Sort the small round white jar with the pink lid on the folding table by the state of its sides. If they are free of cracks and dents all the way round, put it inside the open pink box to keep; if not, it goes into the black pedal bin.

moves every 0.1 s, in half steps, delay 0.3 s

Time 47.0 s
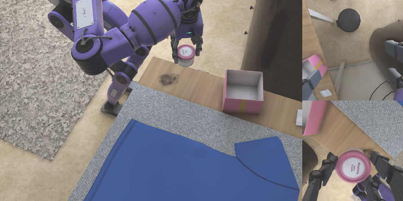C556 R523740461499600501400499499066e450697427 L575704519500600500543500590128e562656601

R591500456497516497500e567490519
R586502458497514497500e564500522
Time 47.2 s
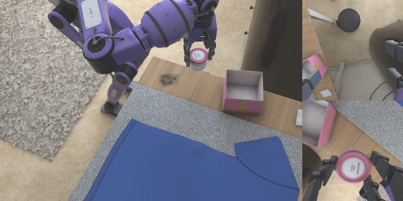C556 R533740456499600501400499504066e459698429 L575704519500600500543500590128e562656601

R581510460
R576514462
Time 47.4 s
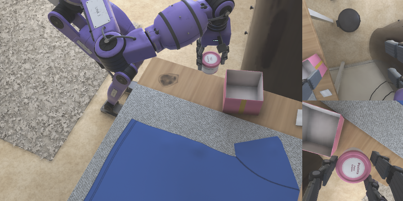C556 R543740452499600500401499511066e466696431 L575704519500600500543500590128e562656601

R572518466499502499500
R565518470
